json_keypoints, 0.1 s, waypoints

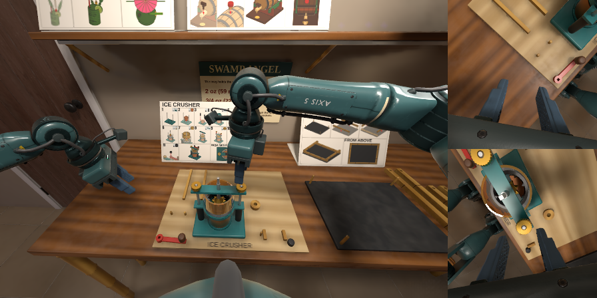R 405 -37 256, 0 0 -100, 96 -28 0, 40. L 422 288 184, 17 -30 -94, -87 -49 0, 41. Base. Camera 116 2 550, 80 2 -61, 2 -100 0
{"right": {"points": [405.1, -36.6, 375.7, 376.6, -28.3, 255.6, 433.9, -44.8, 255.7]}, "left": {"points": [402.0, 323.8, 296.4, 395.9, 273.2, 183.7, 448.6, 302.9, 183.7]}, "base": [0.0, 0.0, 0.000]}

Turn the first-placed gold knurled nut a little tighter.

{"right": {"points": [405.7, -19.8, 379.8, 376.0, -17.0, 259.8, 435.4, -22.5, 259.8]}, "left": {"points": [401.8, 322.9, 296.2, 395.4, 272.6, 183.3, 448.2, 302.1, 183.4]}, "base": [0.3, -0.1, -0.001]}
